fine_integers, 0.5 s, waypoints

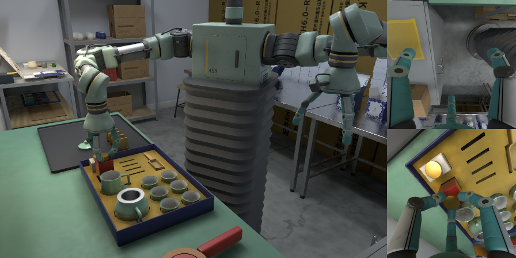R 520 -240 1008, -1 0 -100, 3 100 0, 28, tips 0 -21 147, 19 11 147, -19 11 146. L 376 404 1181, 0 0 -100, 0 -100 0, 142, tips 0 82 147, 71 -41 147, -71 -41 147. Base. Camera 1157 428 1456, -82 -43 -38, -47 88 0
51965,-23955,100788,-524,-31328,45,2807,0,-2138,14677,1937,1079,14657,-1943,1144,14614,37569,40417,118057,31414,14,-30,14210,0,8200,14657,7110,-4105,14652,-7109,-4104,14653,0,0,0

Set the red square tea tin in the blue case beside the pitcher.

52016,-23933,99048,-247,-31426,-72,1377,0,-1184,14297,903,328,14155,-948,497,14192,37578,40428,118051,31431,12,-32,14210,0,8201,14657,7110,-4105,14652,-7109,-4104,14653,-100,-47,0
